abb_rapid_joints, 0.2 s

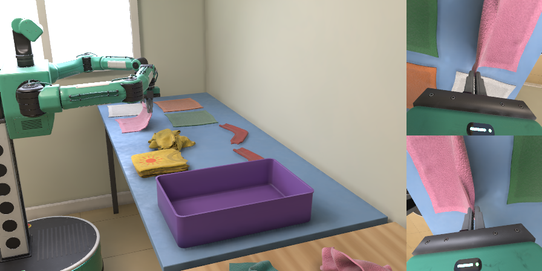R joints 91 5 -89 75 91 -91 -20, 620 80 99, 0 0 -100, 100 0 0, 4. L joints 90 49 -88 96 91 -92 -43, 621 284 101, 0 0 -100, -100 0 0, 4. Torso joints 533. Base. Camera 187 -2062 740, 30 89 -34, 94 -33 -2
T_ROB_R: MoveAbsJ [91.4,4.7,-89.3,74.8,91.0,-90.9,-19.7], vmax, fine, tool0;
T_ROB_R: g_MoveTo 4.4;
T_ROB_L: MoveAbsJ [90.5,48.8,-87.8,95.5,90.5,-92.4,-43.4], vmax, fine, tool0;
T_ROB_L: g_MoveTo 3.6;
Set_torso [532.7];
Set_base [0.0,0.0,0.0];

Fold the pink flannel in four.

T_ROB_R: MoveAbsJ [91.2,4.1,-89.3,72.9,90.5,-90.8,-21.2], vmax, fine, tool0;
T_ROB_R: g_MoveTo 0.0;
T_ROB_L: MoveAbsJ [90.3,48.0,-87.8,94.0,90.1,-92.3,-44.1], vmax, fine, tool0;
T_ROB_L: g_MoveTo 0.0;
Set_base [0.2,0.2,0.0];
